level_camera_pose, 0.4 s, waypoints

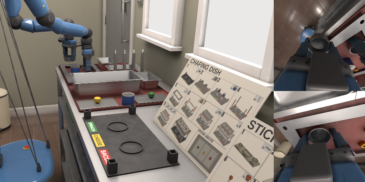R -304 467 1810, 0 100 0, 34 0 -94, 82. L -437 431 1911, 0 100 0, 81 0 -58, 67. Base. Camera 490, 1 32 95, 100 -4 0
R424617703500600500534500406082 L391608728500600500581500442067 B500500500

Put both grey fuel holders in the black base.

R424617703500600500535500406058 L391608728500600500581500442058
